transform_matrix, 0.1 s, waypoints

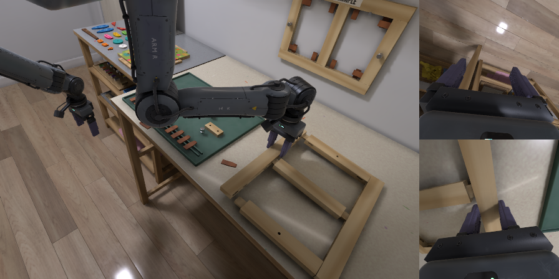R 295 -459 851, -1 1 -100, 19 98 0, 40. L 61 269 694, 0 0 -100, 0 100 0, 94. Base. Camera -285 -567 1395, 61 38 -69, 58 -81 6
right matrix: -0.982 0.187 -0.006 0.295 0.187 0.982 0.006 -0.459 0.007 0.005 -1.000 0.851; gripper: 0.040
left matrix: -1.000 0.000 0.000 0.061 0.000 1.000 0.000 0.269 0.000 0.000 -1.000 0.694; gripper: 0.094
base: 0.000 0.000 0.000

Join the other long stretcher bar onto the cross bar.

right matrix: -0.994 0.106 -0.004 0.286 0.106 0.994 0.005 -0.444 0.005 0.004 -1.000 0.872; gripper: 0.028
